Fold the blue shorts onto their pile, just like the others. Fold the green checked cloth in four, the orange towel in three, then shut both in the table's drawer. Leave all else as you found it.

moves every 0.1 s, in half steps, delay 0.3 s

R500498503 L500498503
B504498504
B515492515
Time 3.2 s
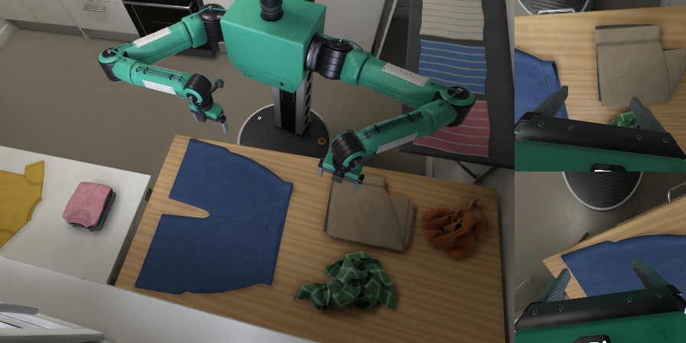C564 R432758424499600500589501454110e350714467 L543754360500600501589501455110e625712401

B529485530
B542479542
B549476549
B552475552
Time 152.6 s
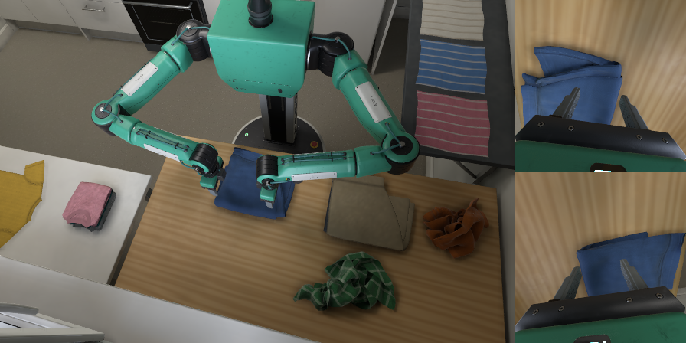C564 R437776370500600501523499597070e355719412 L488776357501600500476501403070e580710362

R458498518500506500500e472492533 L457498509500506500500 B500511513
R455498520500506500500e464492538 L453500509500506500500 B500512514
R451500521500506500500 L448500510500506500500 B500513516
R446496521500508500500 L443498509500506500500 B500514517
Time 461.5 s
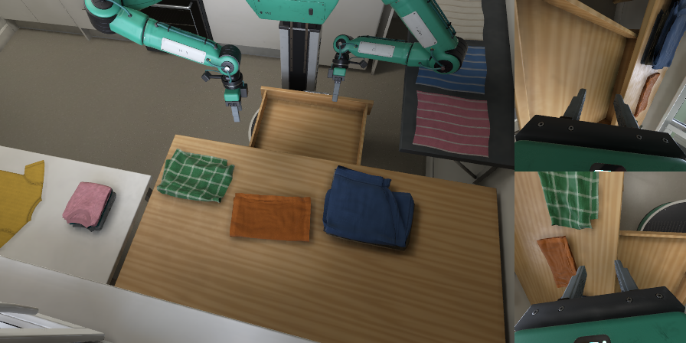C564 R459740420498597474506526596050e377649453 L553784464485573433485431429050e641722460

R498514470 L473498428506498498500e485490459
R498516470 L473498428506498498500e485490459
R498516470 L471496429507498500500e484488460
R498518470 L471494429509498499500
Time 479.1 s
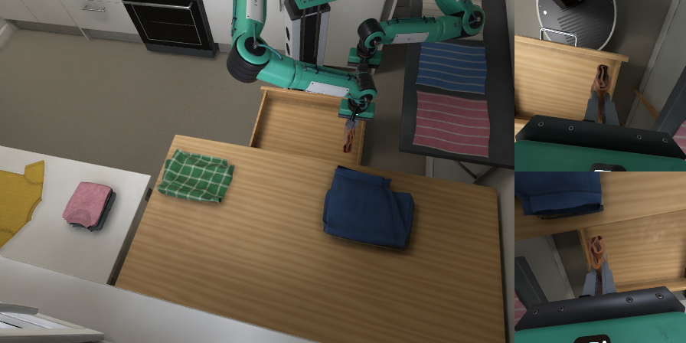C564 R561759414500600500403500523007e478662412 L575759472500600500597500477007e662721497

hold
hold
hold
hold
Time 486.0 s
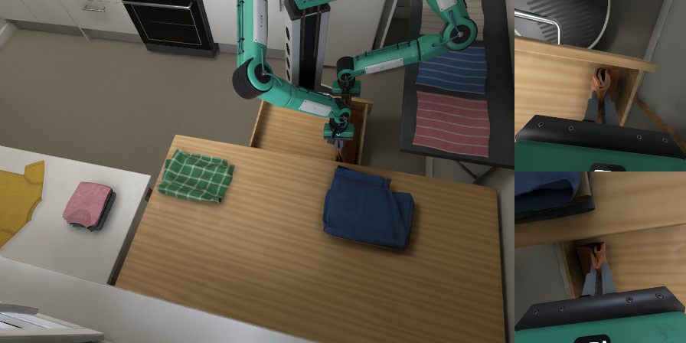C564 R555801415512597480403516520007e477688417 L569802473516599497596484477007e645712472

R471528511496498488500 L470528509496500488500
R473528510496498488500 L471528508496500488500
R473528510498496487500 L471528508496500488500
R471528508498496487500 L474528509495500486500e442520502
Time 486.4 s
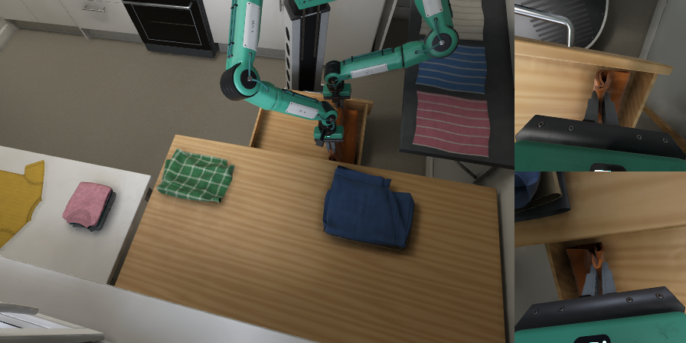C564 R548807416520595478405524518007e467695421 L562808474524597495594475477007e634718471

R471528508496498488500 L474528509495500486500e442518502
R476526508496498488500 L476526508496500488500
R480522507497498490500 L480522507497500490500
R487516507499498491500 L486516505497500492500
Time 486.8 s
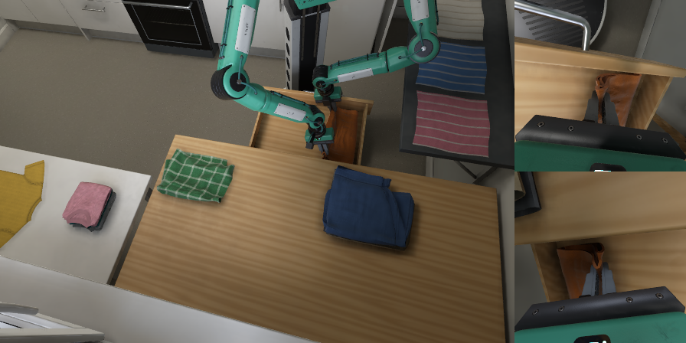C564 R542814418528593477407533516007e458700425 L556815476532594493592467478007e622723472

R491512504498500494500 L491512504498500494500
hold
R498500501
hold
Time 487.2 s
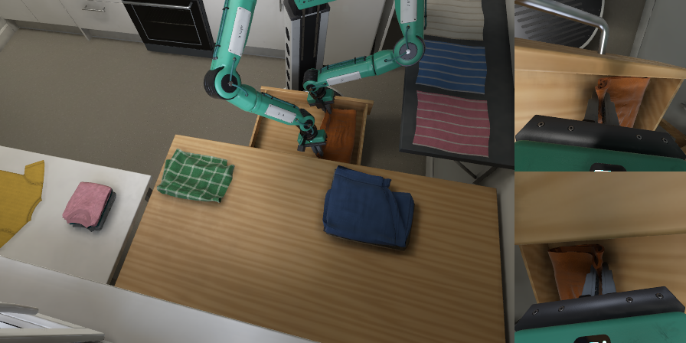C564 R538819419535590476409539514007e452705430 L552820477539592491589460479007e613727473

hold
hold
hold
R504498502
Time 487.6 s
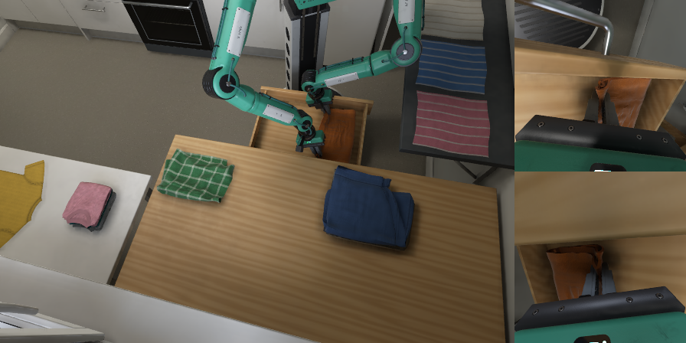C564 R537820419536590475410540514007e450706431 L551820477540591491589459479007e611728474

L504500502
hold
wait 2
R501496502500500500531 L500498503500500500531
hold
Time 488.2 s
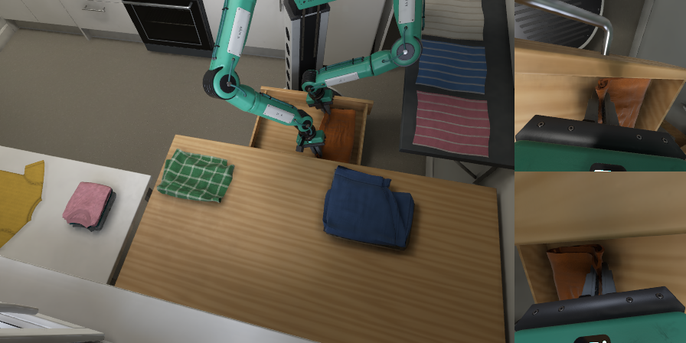C564 R537820419536590475410540514007e451706431 L551821477540591491589459479007e611728474

R501496504 L500498503
L498498504
hold
hold
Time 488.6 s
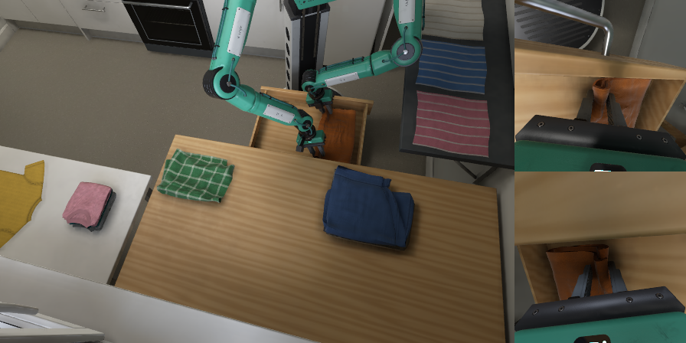C564 R537819419536590475410540515037e451706431 L551820477540591491589459479034e611728474

hold
R492494503 L495496504
R483490507 L485490506
R474482509 L476482508498500501500
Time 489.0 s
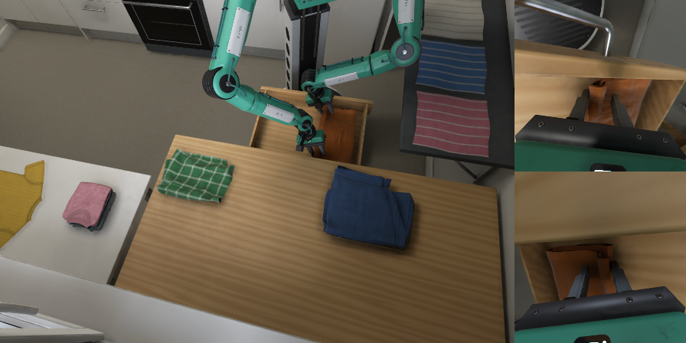C564 R537819419536590475410540514038e450706431 L551820477540591491589459479038e611728474

R471474511 L471474508500500503500
R471464508500500503500 L474466509501500504500
R476458508500500507500 L477460509502500506500e499486486
R482454506503500510500 L481454508501500509500e507482483
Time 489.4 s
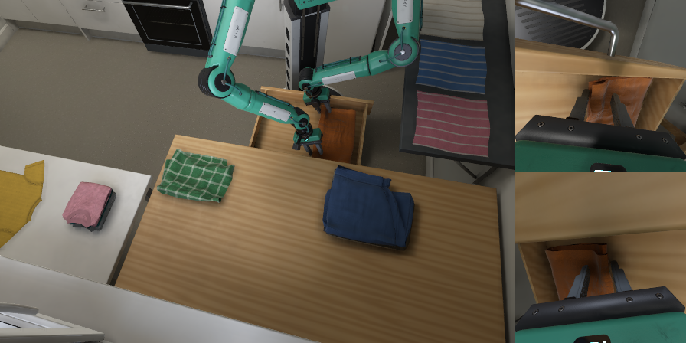C564 R533817420536590475410540515038e447704431 L547818478539591490589459479038e609728474

R485452506504502512500 L485452506503500510500
R486450505504502512500 L486452505503500510500
R487450507502502513500 L489450505502500513500
R489450505504502512500 L490450503502500513500
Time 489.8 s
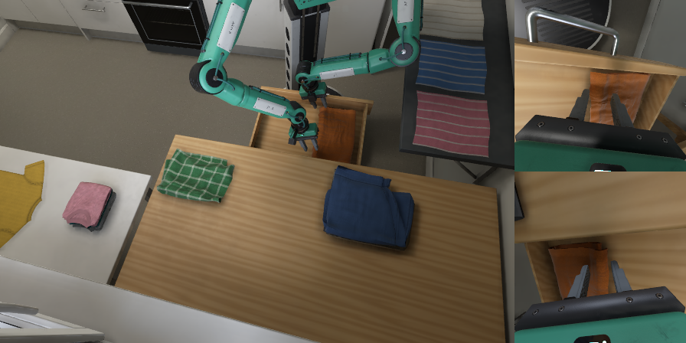C564 R528808421531592476408535515038e442697430 L542809479534593491591464478038e609726471

R490450507504502512500 L488450501504500512500
R490450507507502513500 L489452498504500512500e518478484
R493450507508502511500e503464488 L489450495502500513500
R496450508509502513500e498474494 L491450494502502513500
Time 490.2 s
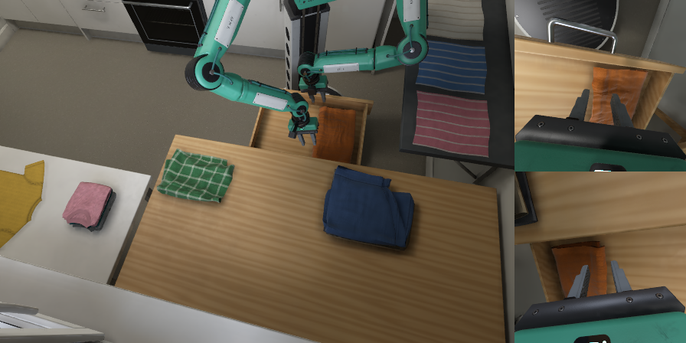C564 R525798422523595478405527517038e441689426 L539799480526596493594473478038e613723469

R495452511509502513500 L491452494505502514500
R497454510508502511500 L493456493504500512500
R497462507508502511500 L495462494504498512500
R502470506509502509500 L498470494501500509500
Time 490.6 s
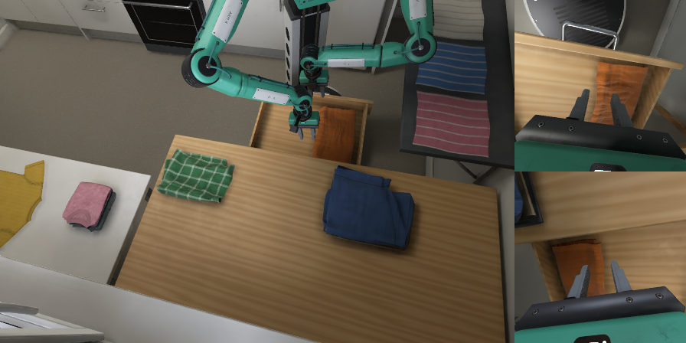C564 R524788424514598483404517520038e441681424 L537789478517599495596483477038e617718466

R501480504506500505500 L499480496502500506500
R501488504 L499490498
hold
hold
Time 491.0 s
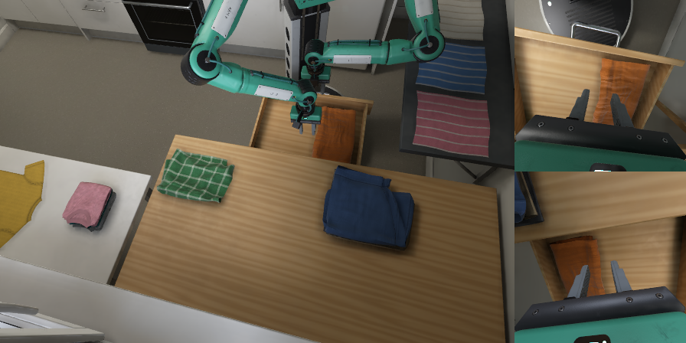C564 R523781425507599489403510522038e442676422 L536782476509600497597491477038e622716465

L502498503498500501500
hold
hold
hold
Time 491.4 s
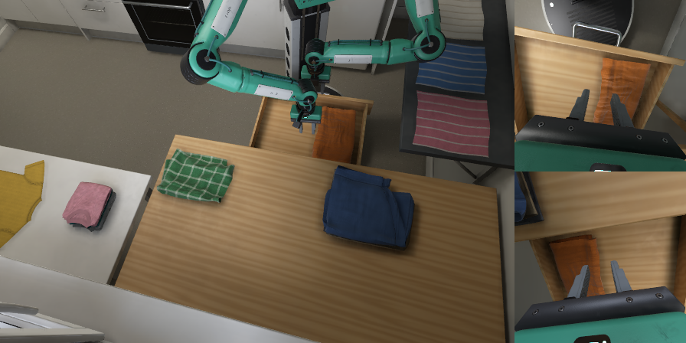C564 R523780425507599490403509522038e442675422 L536781476508600498597491477038e622715465

B501495496
B504486489
B507475481
B509466474
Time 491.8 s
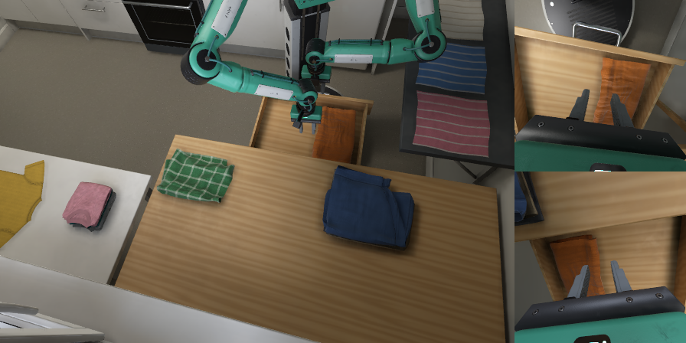C564 R523780425507599490403509522038e442675422 L536781476508600498597492477038e623715465

B511457467
B513449461
B514442456
B515437451
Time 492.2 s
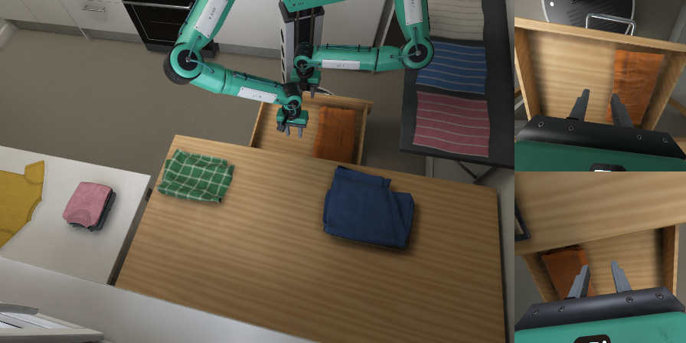C564 R506780420506599489404509528038e428675422 L522781471507600497595492471038e610715457

B516433448
B516432447
B516431447
B516433448
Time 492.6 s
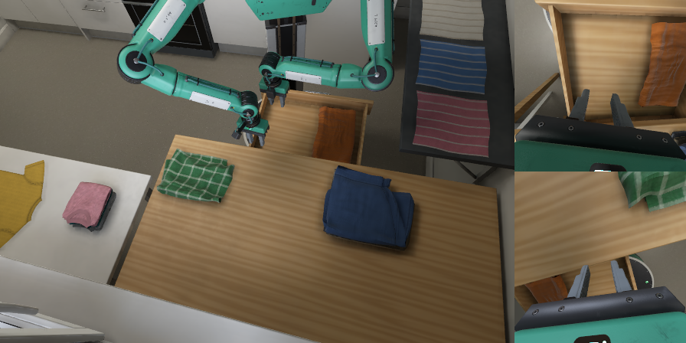C564 R467780414505599489409509540038e392675426 L489781462507600496591492458038e577715437

B516436451
B514441454
B513447459
B511454465
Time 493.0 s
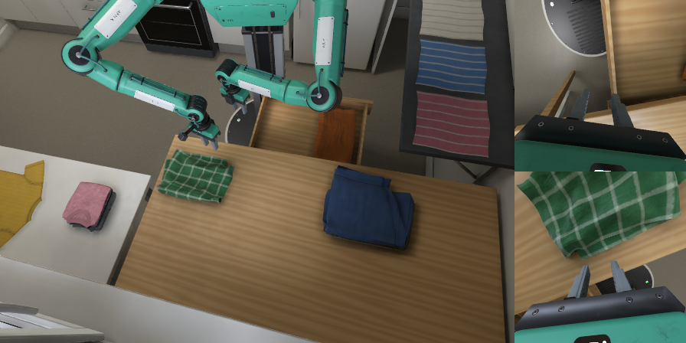C564 R421780414503599488416509554038e349675436 L450781457507600495583492445038e534715419

B510463471
B507472478
B505483486
B502492494
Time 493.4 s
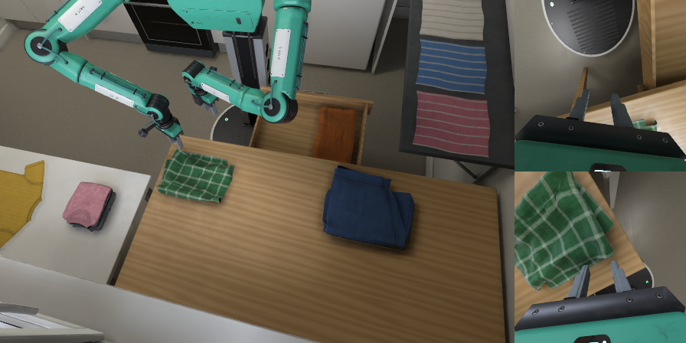C564 R387780418502599488423509563038e317675449 L422781458506600494576492436038e498715410

hold
hold
hold
L497500502
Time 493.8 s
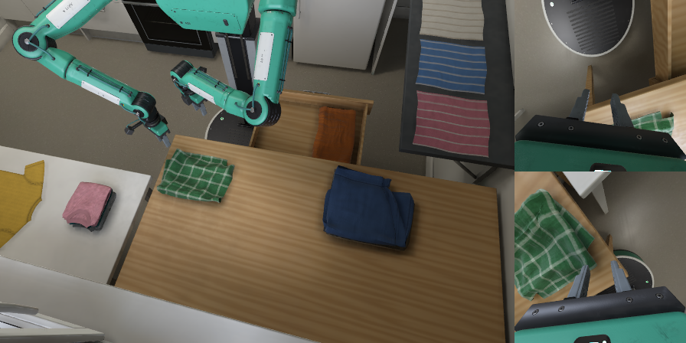C564 R378780420501599488425509566038e305675455 L413781459506600494574492433038e485715408

hold
hold
hold
hold
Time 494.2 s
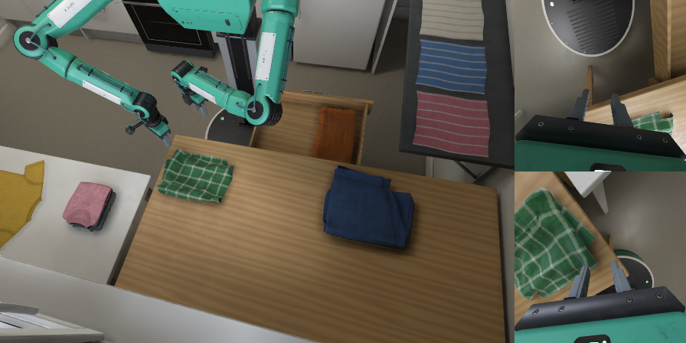C564 R378780420501599488425509566038e305675455 L413781459506600494574492433038e485715408

R501494494500504500522 L507494490500504500522
R498490487500510500500 L510488476500508500500
R495484479501514502500 L516482461500514500500
R496480474501518502500 L519480452501518502500
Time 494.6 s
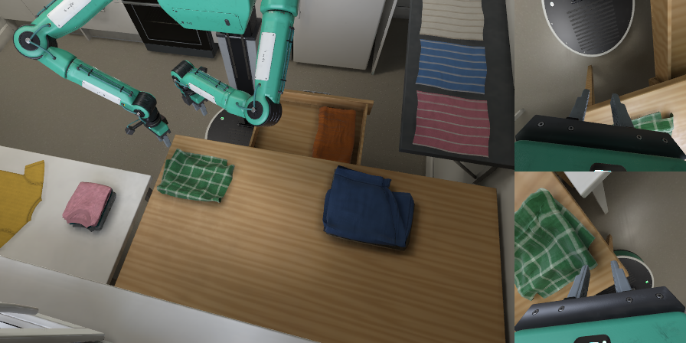C564 R378780420501599488425509566038e305675455 L413781459506600494574492433038e485715408

R498478470502520499500 L522478442501520502500
R497480468502522499500 L523476436500522500500
R494482467503524500500 L523478436502524499500
R495482466503524500500 L522480435502524499500e539450469
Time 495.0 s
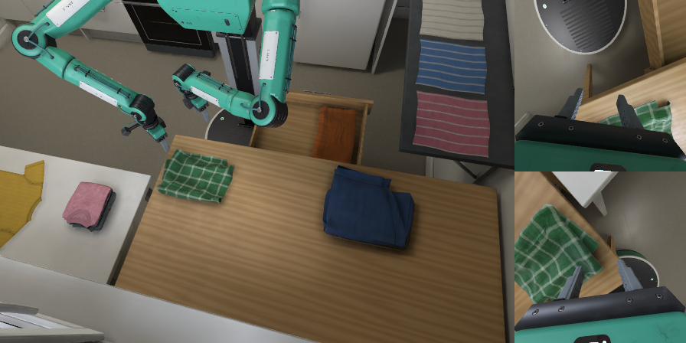C564 R377777415499599488433508574060e306673455 L416778450504600494566493426060e489710403

R497484468501524502500 L521482433501522502500e540452474
R497486468501524502500 L520484432501522502500e540454476
R498488470502524499500 L518488433502524499500
R499490468502524499500 L517490431502524499500
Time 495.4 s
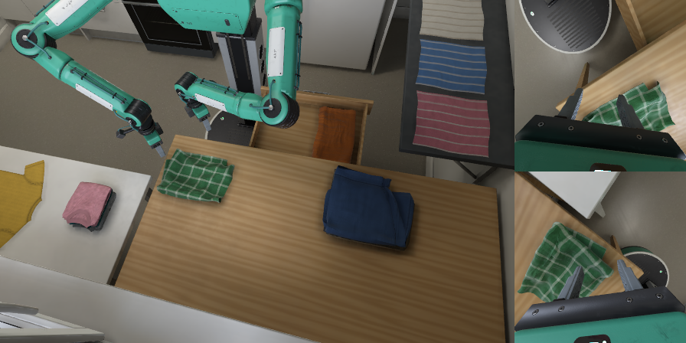C564 R375773407498600490446507584060e307672453 L421773436504600494553493415060e498701397

R498492470502524499500 L515492432501524502500
R499494471503524500500 L516494430501524502500
R500498473503526500500 L514496431500524500500
R502500472502526499500 L511498430502524499500
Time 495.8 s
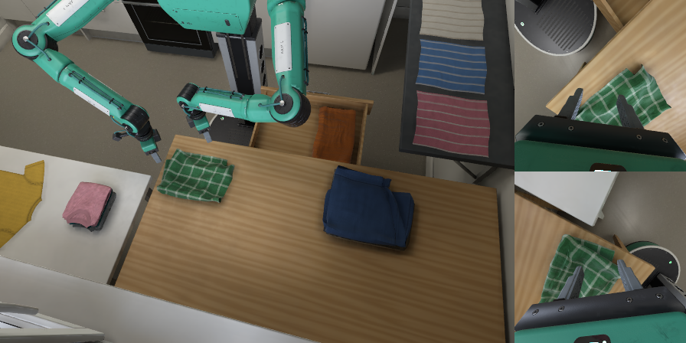C564 R375771401497600492462506592060e308672451 L424771421502600495537494407060e506692393

R502500472502524499500e517504483 L511502430503524500500
R503502473503524498500e519504482 L509502430501524502500
R506504474502524499500 L510504431501524502500
R510506476502524499500 L508506433502524499500e502484496
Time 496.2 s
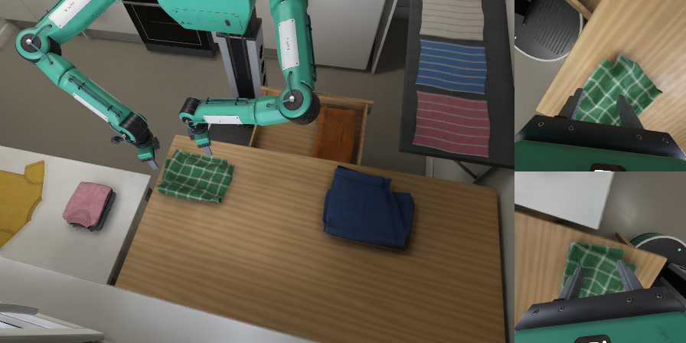C564 R375771394496600495480504598060e311673448 L427771406501600496520496402060e512687391

R510508476502524499500 L507508431502524499500e496486495
R511510475502524496500 L504510430503524500500e495490496
R510512476502524496500 L504514430503524500500
R512510476500522497500 L504514433502524499500
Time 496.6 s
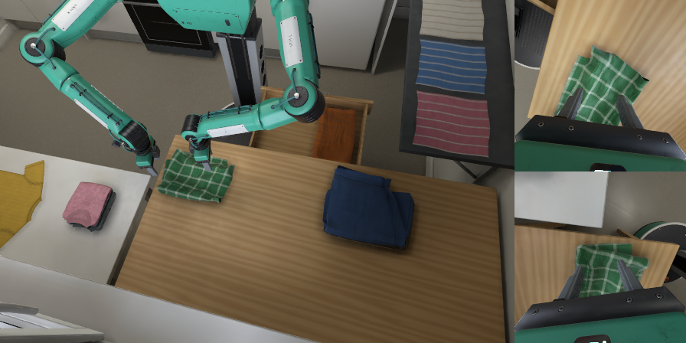C564 R376772389497600497497503600060e315674445 L429773391500600497503497400060e515683390

R512512482502520499500 L502514442500520500500
R511512485502518499500 L501512450500518500500
R509510489500514497500 L502510462500514500500
R507506493499508498500 L501506474500510500500
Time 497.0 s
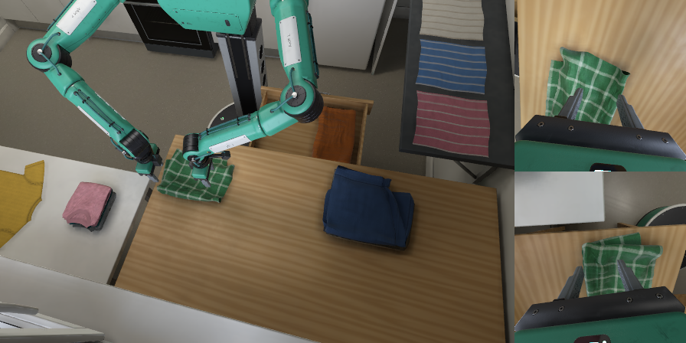C564 R378775383499600499514501599060e319678442 L429776377500600499486499401060e514682390

R503502498500504500500 L501502487
R503498500500502500500
L501500502500500500500
hold
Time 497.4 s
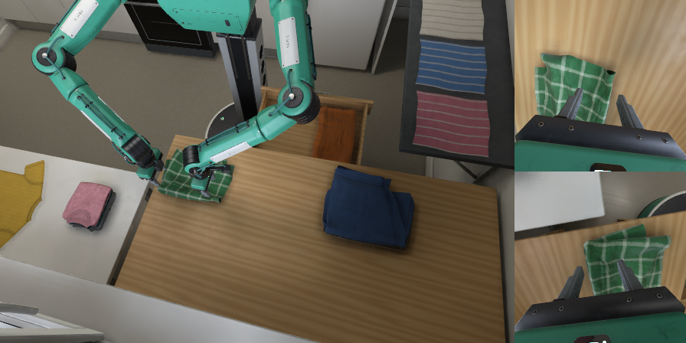C564 R379777381500600500523500597060e321680441 L430778369500600500477500403060e512683390

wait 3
R500498503 L500496503
R498498504
L500498503
hold
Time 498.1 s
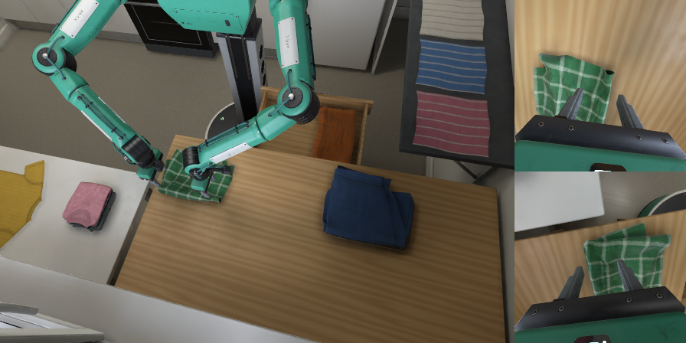C564 R380777381500600500523500597060e322680441 L429778369500600500477500403060e511684390

hold
hold
R502504499502500499497 L498502501503500500496
R502510499504500499500 L496508501504500499500
R502516496507500500500 L493516500506500498500
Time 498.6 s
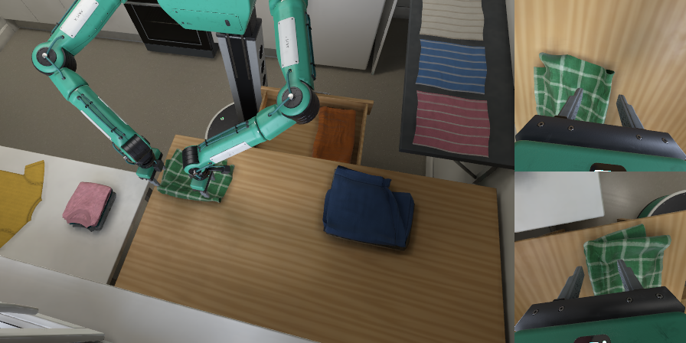C564 R379777381500600500523500597060e321680441 L429778369500600500477500403060e511684390

R503520493509500499500 L493522500509500499500
R500526493509500499500 L493526497509500499500
R500528493508500497500 L493528497508500497500
R501528494506500498500 L494528499506500498500
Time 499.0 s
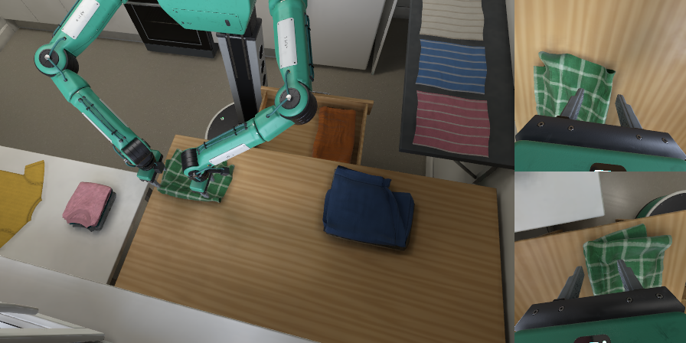C564 R379779380501600503523497597060e323682440 L428780369501600503477503403056e509685390

R500528497504500499500e525518490 L496528501504500499500e473518507
R502530499 L498530501
R502530499 L497528500
R501530502 L498530501500500500500
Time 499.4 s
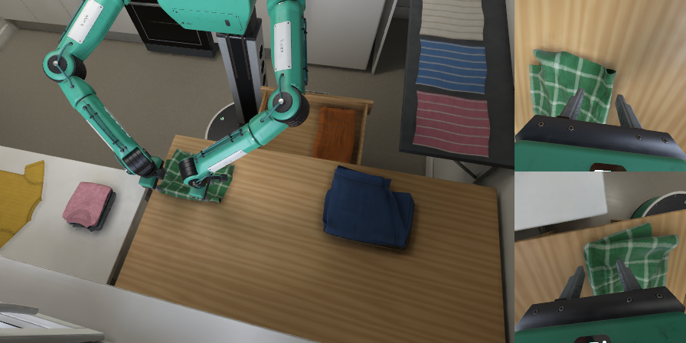C564 R379786378502600509523490597057e327687438 L427787368502600509477509403056e504690392

R503530500 L498530501
R502526499 L501528502
R501522502 L501522502
R500516503 L501516502
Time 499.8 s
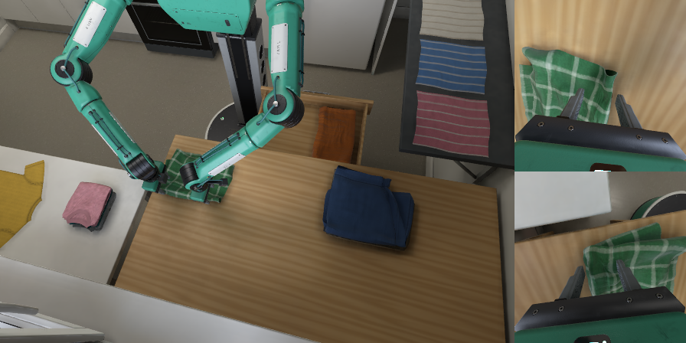C564 R379792378502599510523489597057e331690438 L426793368502599510477510403056e501693393

R501512502 L501512502
hold
R501500502
hold
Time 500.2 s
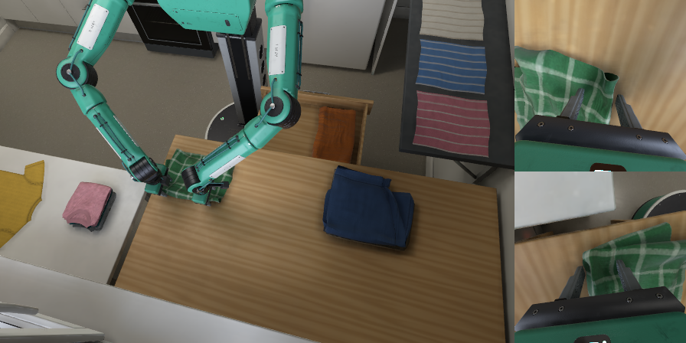C564 R380798378502599510523489597057e333694438 L426799368502599510477511403056e499697395

hold
R501498502500500500490 L501498502500500500460
R501498502500500500490 L501498502500500500460
R501498502500500500490 L501498502500500500460
R500498503500500500490 L501498502500500500476
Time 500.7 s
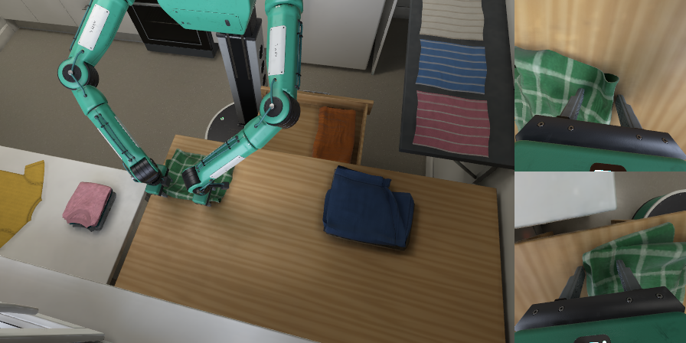C564 R380798378502599510523490597057e334694438 L426799368502599510477510403056e498697395

R500498503500500500490
R502498503500500500490
R502498503500500500490
R501498502500500500490
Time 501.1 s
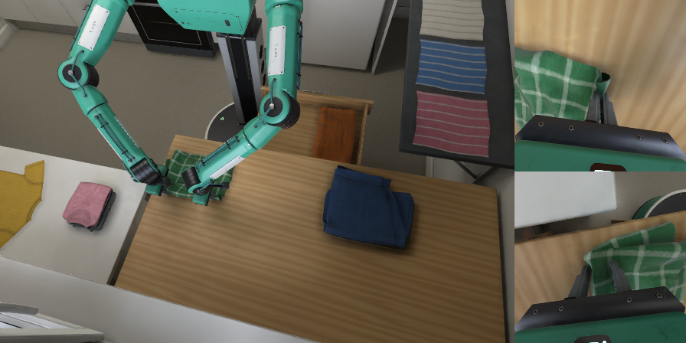C564 R380798377502599510523489597037e334694438 L426799367502599510477511403003e498697395

R500498503500500500490
R501498502500500500492
R501498502498500501493
hold
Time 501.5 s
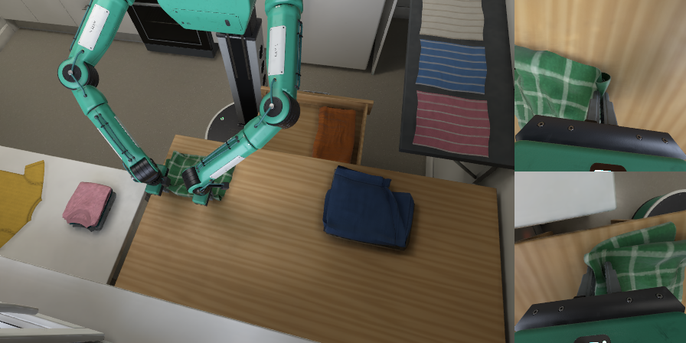C564 R380798378503599510523489597017e334694438 L426800368502599510477511403003e498697395

R500498503500500500500
hold
hold
R501498502
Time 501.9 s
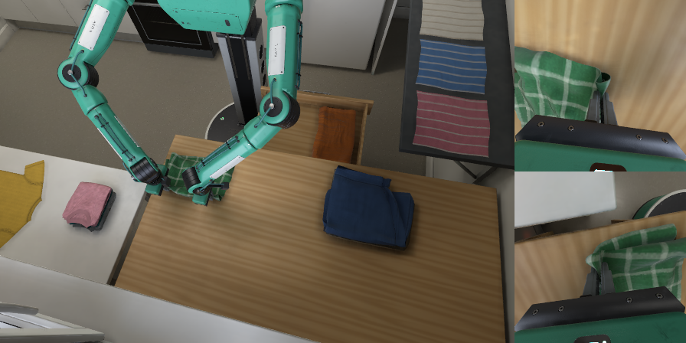C564 R380798378502599510523490597005e334694438 L426800368502599510477511403003e498697395

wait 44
R502492503 L502490503
R501482504498500501500 L502482506
R502472506e492480496 L502472506498500501500
R503464508498500501500 L503466508497500500500
R501460509497500500500 L504460509497500500500e512474489
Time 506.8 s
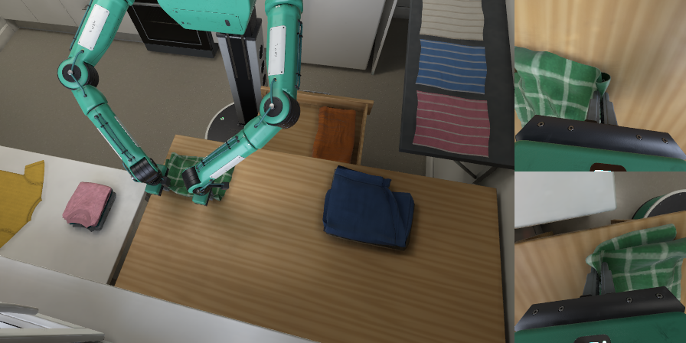C564 R380798378502599510523489597005e333694438 L426799368502599510477511403003e499697395

R501458509497500500500 L503458510498500501500e512472489
R501456509 L501456509498500501500
R501456509498500501500 L503456510497500500500
R503458508 L504456509497500500500
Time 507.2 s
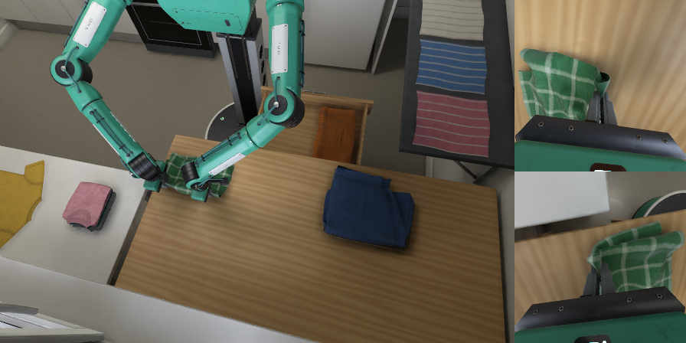C564 R380792379502600509523491597005e330689438 L426793369502600509477509403003e502693393

R504458509498500501500 L504458509498500501500
R503460508497500500500 L503462508498500501500
R503466508497500500500 L503466508497500500500
R500476507498500501500 L502474506
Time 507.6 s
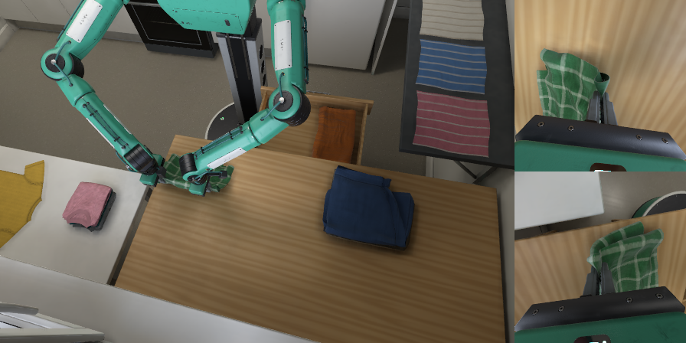C564 R380783380502600507523493597005e326684439 L427784370502600507477507403003e506687391

R501482504 L501480504
R502488503
hold
hold
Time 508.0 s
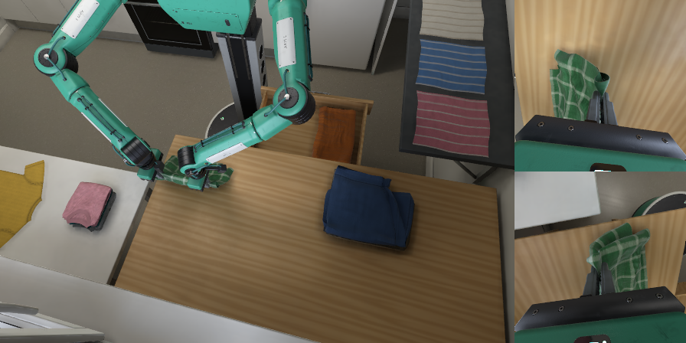C564 R380776381501600505523495597005e323680440 L427777371502600505477505403003e509684390

hold
hold
Le492486496
Le484468492
Le475454489
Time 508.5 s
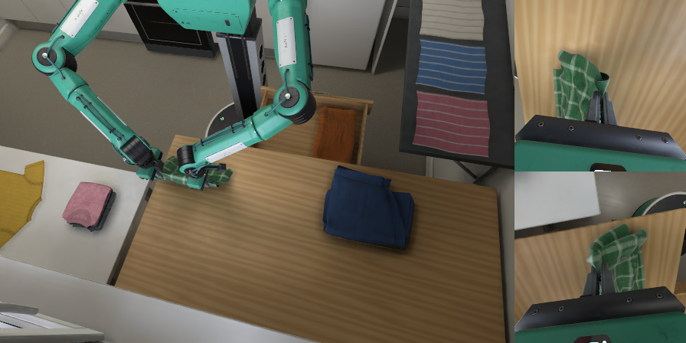C564 R381775381501600505523495597005e322680440 L427776371502600505477506403003e509683390

Le473450490
R500498503e504496495 L501496502e473454493
R502488506 L502486506498500501500e484464494
R503476510497500500500 L503476510
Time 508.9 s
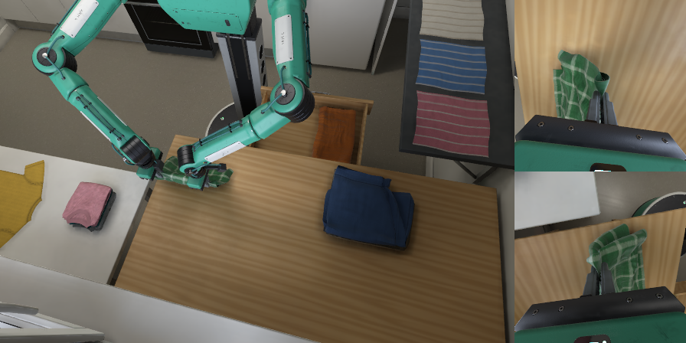C564 R381775381501600505523494597005e322680440 L427776372502600505477505403003e506677388

R504464516496500501500 L506464515498498501500
R505456521496498501500 L505454521496498501500
R505448524 L506446525496498501500
R504446526496496501500 L507446530496496501500e518462497
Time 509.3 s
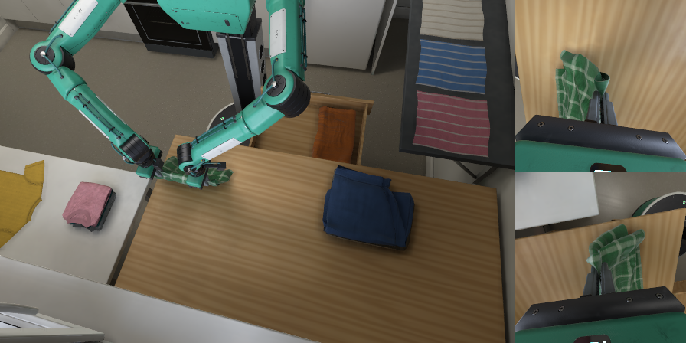C564 R381773382501600505523495597005e321678440 L427774372501600504477505403003e504668387

R503446528496494501500e481470511 L506446533496494501500e514460495
R502450530497494502500 L505450538497494500500e514466499
R503454532498492501500 L505454545498492501500e512470499
R502466538500490500500e494486505 L506468553498490501500e507478500
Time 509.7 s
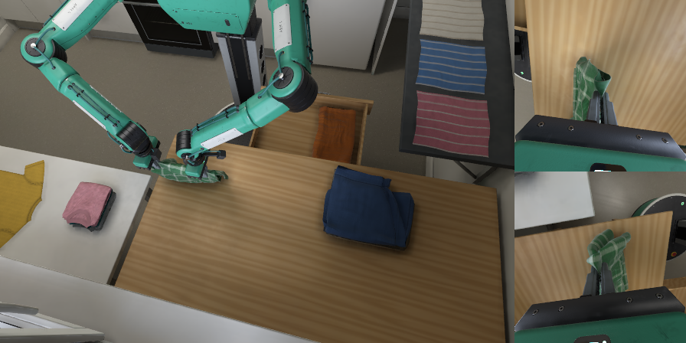C564 R382763387501600502521498598005e316673443 L428764377500600502479501402003e508661386

R498472536500488500500 L502474558500488500500
R493480535500486500500 L497480561500486500500
R489482530500482500500 L490482561500482500500
R488486531500480500500 L488486563500480500500
